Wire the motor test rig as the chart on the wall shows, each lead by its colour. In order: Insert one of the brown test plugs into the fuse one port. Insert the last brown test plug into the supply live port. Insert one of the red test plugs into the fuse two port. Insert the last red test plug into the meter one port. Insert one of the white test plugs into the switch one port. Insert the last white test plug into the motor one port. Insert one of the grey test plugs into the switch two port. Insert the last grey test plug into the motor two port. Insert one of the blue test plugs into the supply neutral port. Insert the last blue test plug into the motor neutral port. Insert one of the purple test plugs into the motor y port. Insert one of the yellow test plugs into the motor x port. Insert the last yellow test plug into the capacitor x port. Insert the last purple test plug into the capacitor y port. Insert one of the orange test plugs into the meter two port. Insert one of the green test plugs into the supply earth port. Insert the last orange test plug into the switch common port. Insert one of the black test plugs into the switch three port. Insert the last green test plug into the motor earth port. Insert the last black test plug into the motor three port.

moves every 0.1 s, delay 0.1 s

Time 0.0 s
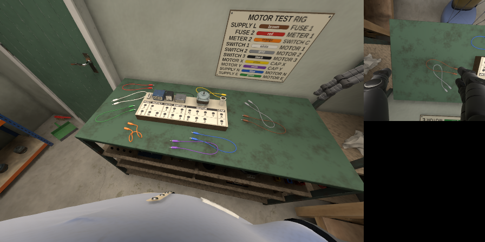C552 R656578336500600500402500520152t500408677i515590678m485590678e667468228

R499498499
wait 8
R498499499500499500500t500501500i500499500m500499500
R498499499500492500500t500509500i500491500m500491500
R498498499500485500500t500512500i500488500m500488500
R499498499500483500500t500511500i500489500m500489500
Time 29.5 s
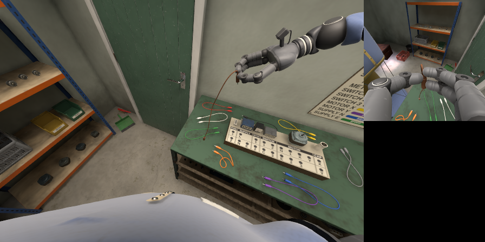C552 R548572354411546502504504600002t500486659i515506660m485514661e690528257

R480548493500507513500e508537492
R490548494501511512500e508538483
R500548496501514511500e509538475
R511547499501517510500e509535468
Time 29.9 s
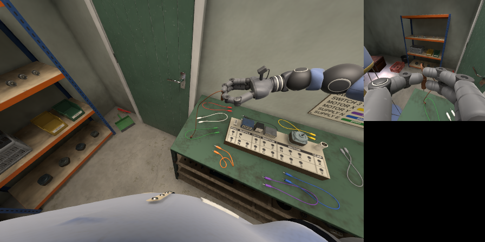C552 R544593352406530515518505598002t500485659i515506660m485514661e693543251

R520548503502519509500
R529549506502521507500
R535547507502522504500
R538547508501522502500
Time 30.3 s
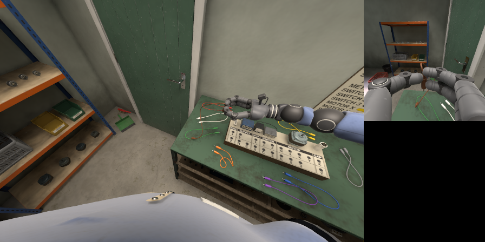C552 R556614356412519543545506589002t500485659i515506660m485514661e695556237

R539548509500523501500
R536548509500523500500e500513486
R532547508500522499500
R527546508500521499500
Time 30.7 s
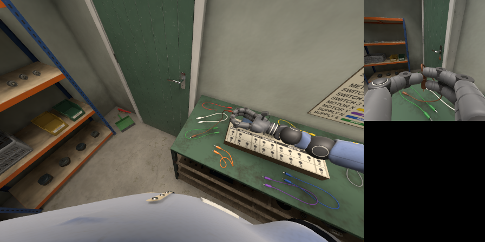C552 R573634361430518569571506570002t500485659i515506660m485514660e695562231

R524546506500521499500
R519542504500519499500
R514537503500517500500e495523521
R511531503501513500500e495523518
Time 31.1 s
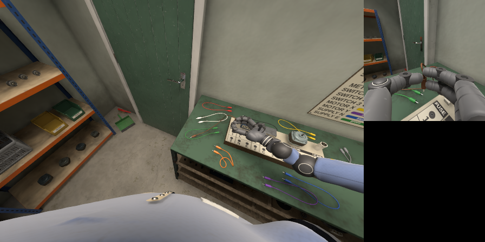C552 R582653364452518586587507548002t500485659i515506660m485514660e694572237

R509527503500509499500e495523509
R505522501500505499500e496519504
R502516500t500506497e497512504
R500509500t500504498i500497498m500496498e498505505
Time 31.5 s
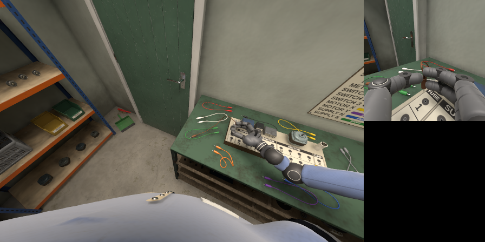C552 R586663365459518589591506541002t500485659i515506660m485514660e692580240

Ri500497499e500501500
hold
R499499498
Ri500497498
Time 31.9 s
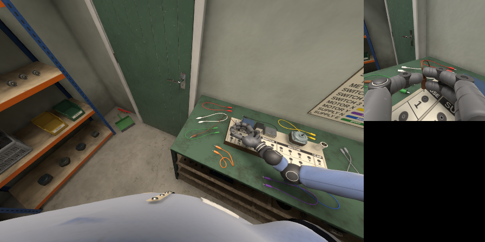C552 R586664365459518589591506541002t500485659i515506661m485514660e692580241

hold
R498499501
R498499502
hold
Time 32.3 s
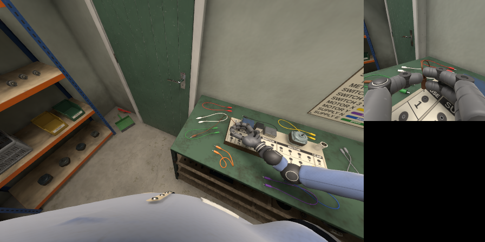C552 R586664365459518589591506541002t500485659i515506661m485514660e692580241

hold
hold
R502499495501500501500
R504501492502500502500
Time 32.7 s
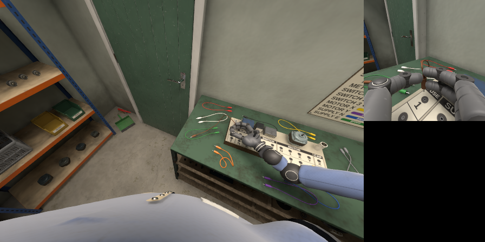C552 R586664365459518589591506541002t500485659i515506661m485514660e692580240

R505503491503501503500
R504505492
R501505496501500501500
R498504501501500501500
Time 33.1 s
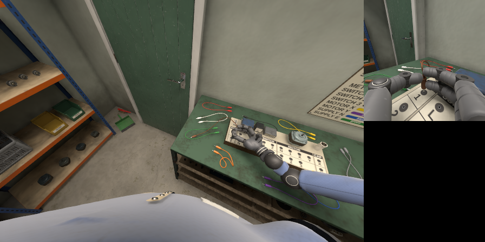C552 R588666362459514590591508541002t500485659i515506661m485514660e692582239

R497503503
R497503503
R498503501
R498502499
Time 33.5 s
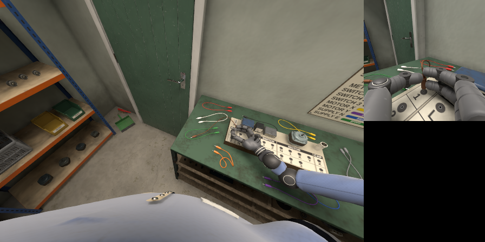C552 R588668363459513590591508540002t500485659i515506661m485513660e691584241

R499502499
R499503499
Rt500505497i500496498m500495498
Rt500506497
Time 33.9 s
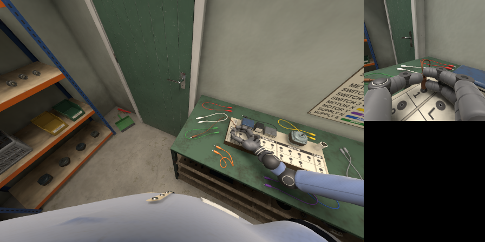C552 R588669363459513590591508540002t500485659i515506661m485514660e691585242

Rt500506496i500495497
Rt500507496m500494497
Rt500509495i500493496m500492496
R499500499t500513492i500490494m500488494
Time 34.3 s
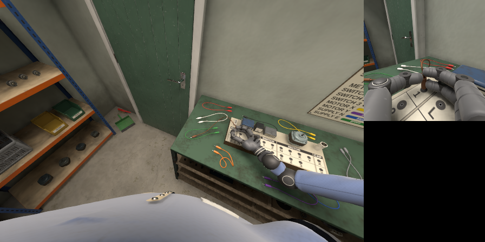C552 R588669363459513590591508540002t500485659i515505660m485514661e691585242

R499501499t500516489i500488492m500486492
R499503499i500488492
R499505499t500516489e499501504
R499507498e499501505
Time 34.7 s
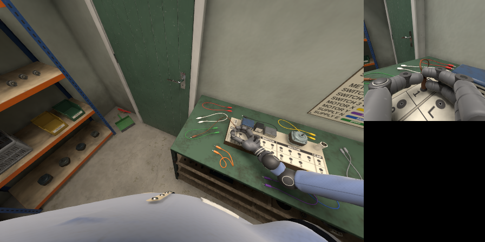C552 R588670363459513590591508541000t500486659i515504660m485514660e691585243

R499508498
R498508499
hold
hold
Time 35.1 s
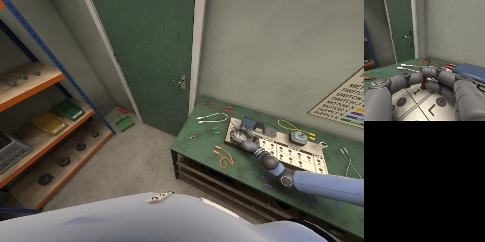C552 R588671363459513590591508540001t500486659i515504660m485514660e691586244

R499506498
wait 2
R499502498t500514490i500491494m500487493
R499499498t500506495i500501498m500495497
R499498498t500496498i500513500m500503499
R499498497t500492499i500516500m500507499
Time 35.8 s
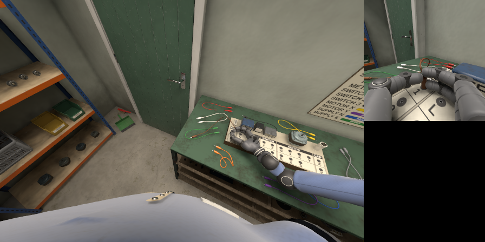C552 R588671363459514590591508540002t500486659i515506660m485514661e691586243

R500498497t500491500i500516501m500508500
R500497497t500494501i500508501m500505501
Rt500498501
hold
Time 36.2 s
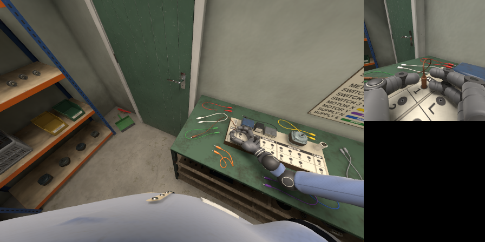C552 R588671362459513590591508540021t500477658i515521660m485521660e691585242

Rt500501500i500499500
hold
R499499499
R500498496
R502497492
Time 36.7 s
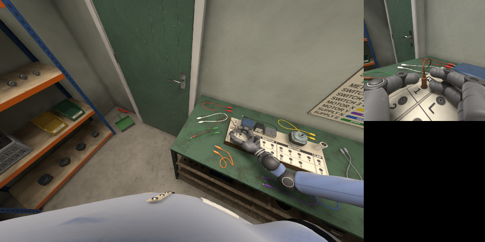C552 R588671361459513590591508540020t500478658i515520660m485521660e691585241

R506493484
R510487476500499500500
R512476471499496499500
R512466471498493498500
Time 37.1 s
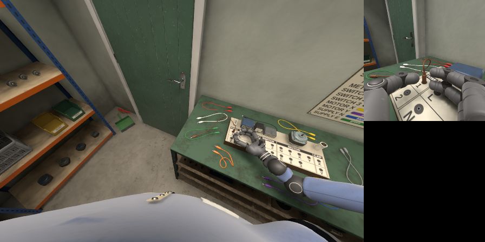C552 R592665352457515589590508542020t500478658i515520660m485521660e694578229

R507458481497488498500
R503455492495484497500
R499455498494481496500
R495457500494477494500
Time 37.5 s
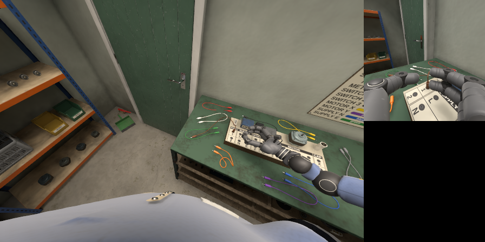C552 R594647347440522577580507560020t500478658i515520660m485521660e695562207

R491459502494475493500
R489459504493473492500
R485461506493469489500
R480463507494465487500
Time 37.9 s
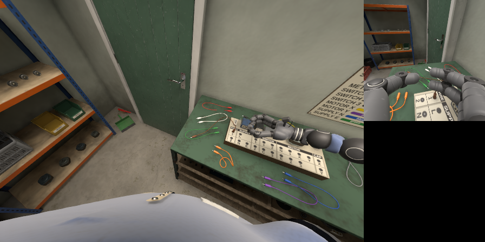C552 R589631348419537546551506586020t500478658i515520660m485521660e695558210

R478467508496466487500e503490571
R479477507497470489500e499486574
R478482505498471489500e494481578
R477485505499473489500
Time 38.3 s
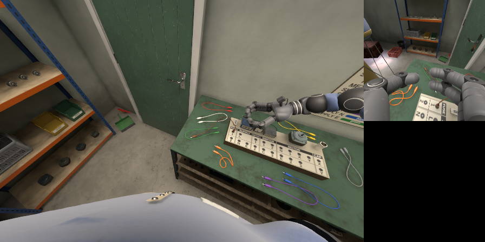C552 R580621349415552505508504600020t500478658i515520660m485521660e695553240

R478488504501474490500
R478492504502474490500
R478494505503474490500
R478495505503475490500e469465571
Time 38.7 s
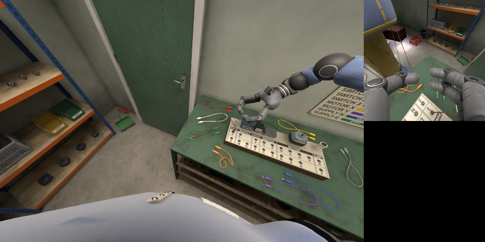C552 R572618350427564476471503596020t500478658i515520660m485521660e687542271

R476496504504474490500
R475497504506472491500
R474497504506472491500
R474497503507472491500e448459560
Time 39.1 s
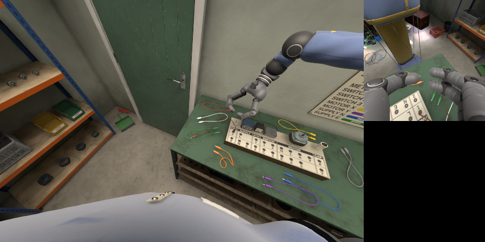C552 R563617351450575456436502577020t500478658i515520660m485521660e670526299

R472497503509470493500e444458555
R471497503510468493500e442460550
R471498502511468494500e439462544
R468498502513464495500e439462537
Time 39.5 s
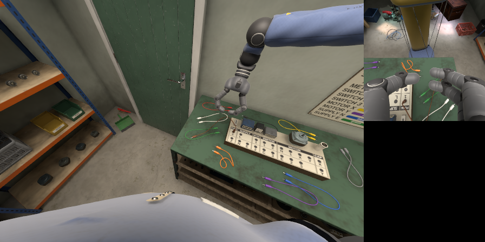C552 R552617352480585451408501539020t500478658i515520660m485521660e645509320

R466498501515460497500e437463532
R463498501516457500500e441465524
R461498501517453503500e448468516
R463501501516452505500e462476509
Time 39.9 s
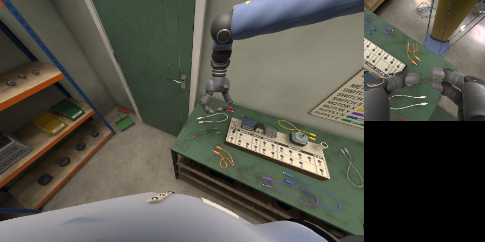C552 R538617354508595470404500474020t500478658i515520660m485521660e620493331

R465503501515451508500e478488505
R468511501513452511500e496507506
R470521502510452514500e508517506
R474533502507453514500e514526507
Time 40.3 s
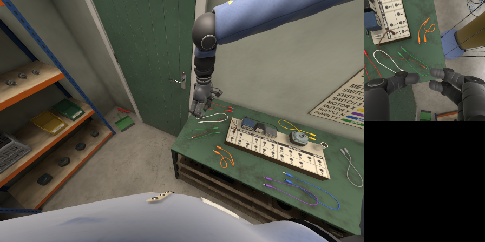C552 R524623356506600496448500414020t500478658i515520660m485521660e614492335

R479544501505455514500e517538509
R485553501502460512500e519545511
R492559500501464510500e515550512
R496559499500471507500e509548512
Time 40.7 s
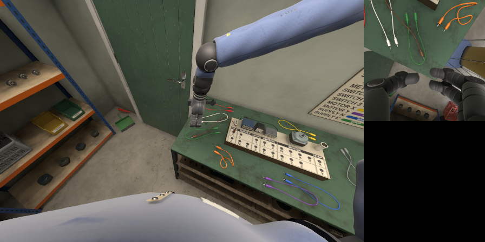C552 R516646356491600499510499401020t500478658i515520660m485521660e617509340

R499558499500477504500e502544513
R500548499500484502500
R500532499500490501500
R499518498501495500500
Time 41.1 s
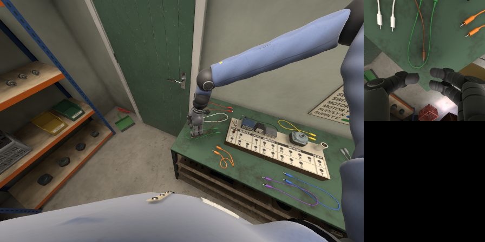C552 R516667356489599495537499407020t500478658i515520660m485521660e616524345

R499505499501499500500
hold
hold
R500500500
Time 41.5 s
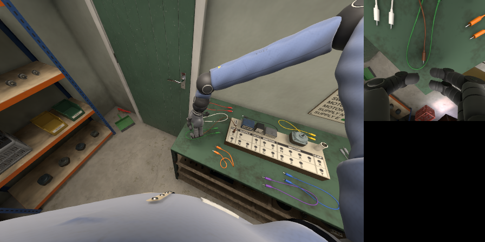C552 R516668356489599495538500407020t500478658i515520660m485521660e616525346

R505507504500500499500
R512514508501500498500
R520523514501500497500e505512500
R525530518502500496500e504516501
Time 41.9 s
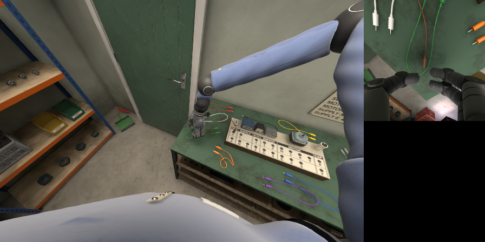C552 R522675360491600496538500408020t500478658i515520660m485521660e617528346

R521531515e502519502
R514527510501500498500e507527501
R507521505e511534499
R502515500501500499500e508527499
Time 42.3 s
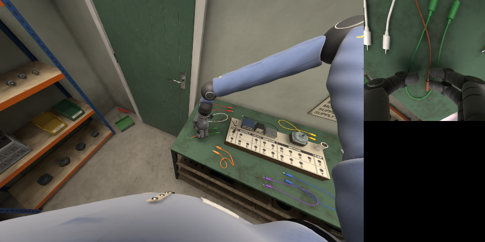C552 R529687365494600497538499408020t500478658i515520660m485521660e620539346

R499507496
R498502493
R495499492
R492499491
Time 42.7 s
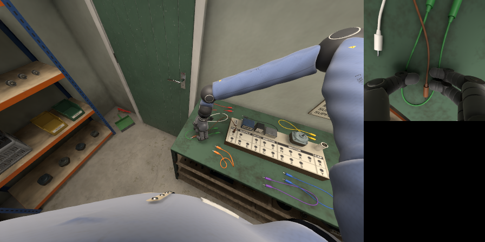C552 R528689363495600498538500408020t500478658i515520660m485521660e620542346

R491499493
R491499495
Ri500501500
R497499499
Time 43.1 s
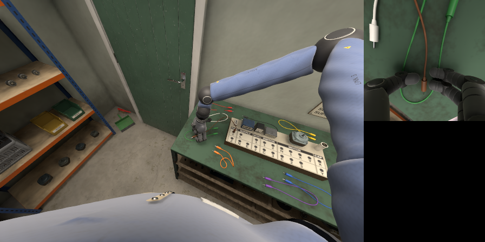C552 R526690361495600498538500408020t500478658i515520660m485521660e618543347

hold
hold
R498499499
R497499498
hold
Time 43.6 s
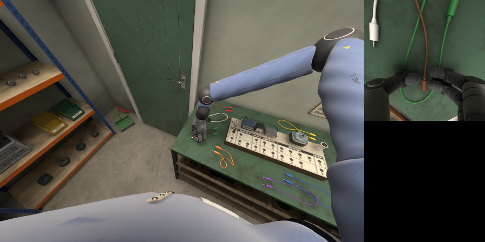C552 R525690361495600498538500408020t500478658i515521660m485521660e618543347

R498499499
Ri500500501
hold
Rt500504500i500496500m500495499
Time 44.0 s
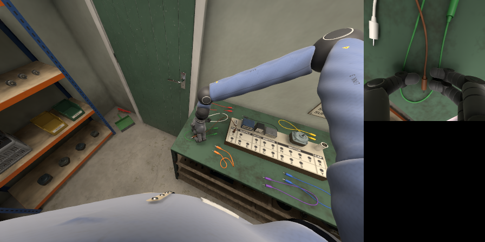C552 R525690361495600498538500408020t500478658i515521660m485521660e618543347

Rt500505500i500495500
Ri500495500m500495500
Rt500503500i500495500m500495500
Rt500503500i500495500m500495500
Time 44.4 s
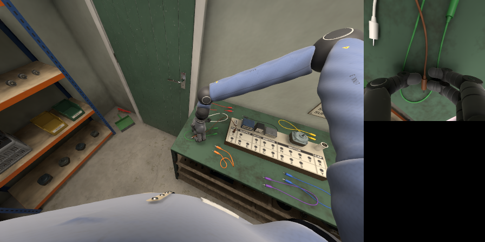C552 R525690361495600498538500408011t500483659i515516660m485515660e618543347

Rt500503500i500495500m500495500
Rt500499500i500495500m500499500
Ri500495500m500501500
Ri500494500
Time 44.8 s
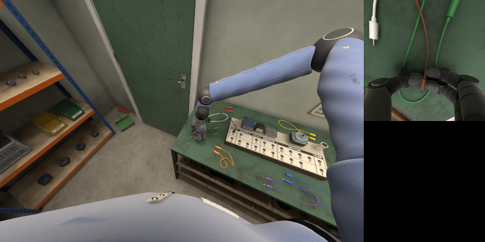C552 R525689361495600498538500408007t500483659i515511661m485513660e618543347

Ri500494500
Ri500494500
Ri500494499
Rt500503499i500498498m500498499
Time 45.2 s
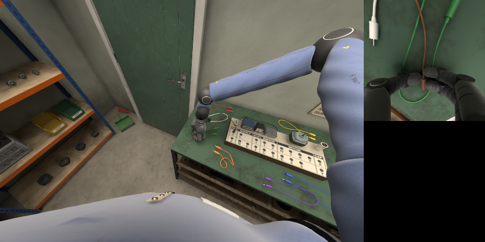C552 R525689361495600498538500408006t500482659i515506661m485514660e618543347

Rt500505498i500498498m500496499
hold
R499497499m500497499
R499494499
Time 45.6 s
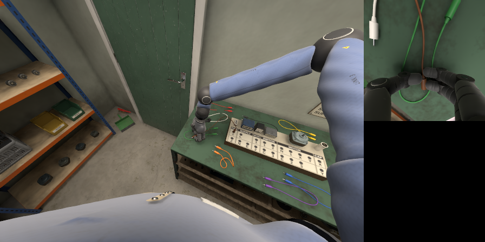C552 R525689361495600498538500408003t500484658i515506660m485513660e618543347

R499490500
R499484500
R499474499e504481496
R499470498e502478496
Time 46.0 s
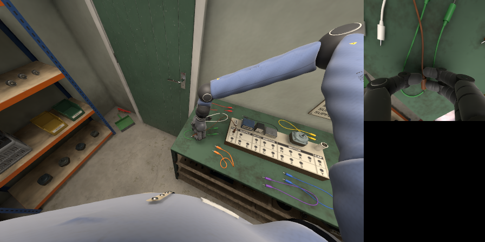C552 R525682361495600498538500407003t500484658i515506660m485513660e619537346

R499479499
hold
hold
hold
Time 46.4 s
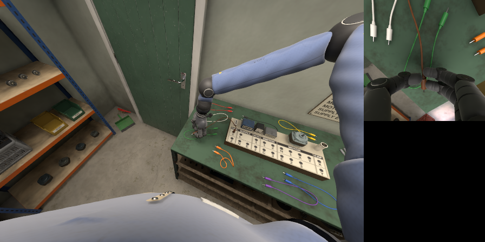C552 R525677361495600498538500408003t500484658i515506660m485513660e619534346

hold
hold
R499488499500503500500
R499475499500506500500
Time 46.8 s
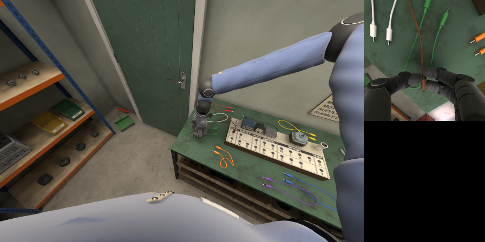C552 R525676361495600498536500407003t500484658i515506660m485513660e620533345

R499458499500510500500
R500446499500515499500e510466487
R502437499500520499500e512460483
R506434498499525499500e517461479
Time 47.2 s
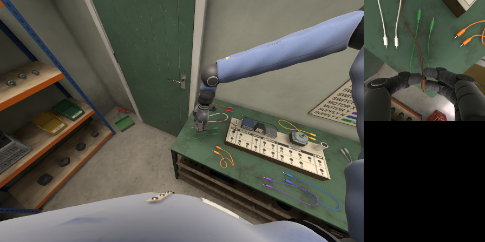C552 R526653361494600500515501401003t500484658i515506660m485513660e624518339

R512434498499532500500e523464474
R519437498499539500500e527468470
R526445497499545499500e529475469
R531456496499549499500e529482469
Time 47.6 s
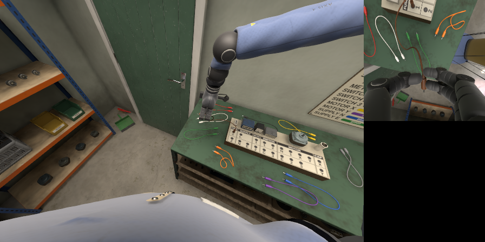C552 R534626360495600503458500409003t500484658i515506660m485513660e635504327

R533471496498550498500e527491474
R535483496497551497500e523497479
R536492496494552496500e520503484
R537496497491553496500e519504485
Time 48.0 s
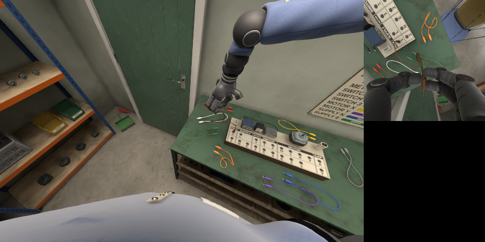C552 R550617359499600501406499465003t500484658i515506660m485513660e646501317

R537498497487553498500e519504483
R538499497484552500500e525511480
R538499497481551504500e536525474
R537500497481549508500t500504498i500497498m500496498e544535466
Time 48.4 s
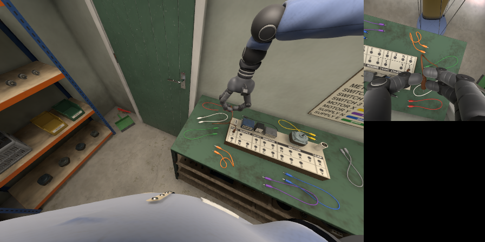C552 R567617357489597480410499544003t500484658i515506660m485513660e658506306

R534499497484544510500e546538458
R529499496487538512500t500505498i500496498m500495498e545539452
R525500496489535513500e543540447
R522500496492532514500t500506498e539539442
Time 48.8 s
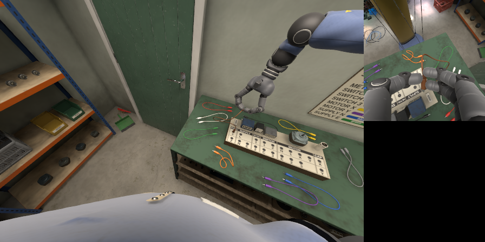C552 R580617356458587476453501588002t500485658i515506660m485513661e677523285

R520501496494529515500t500506497i500495497m500494497
R520502495495529515500m500493497
R518505496497528515500t500506497
R516508496500526515500
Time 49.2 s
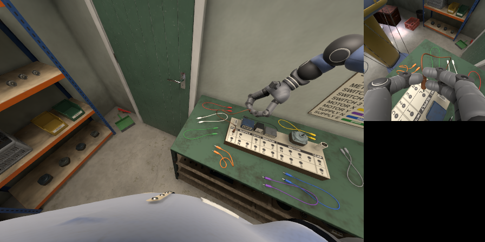C552 R589619355433574494496504600002t500485659i515505660m485513661e691540257

R515509495501526515500
R514510495502526515500
R512516495504527515500
R511522495506529516500
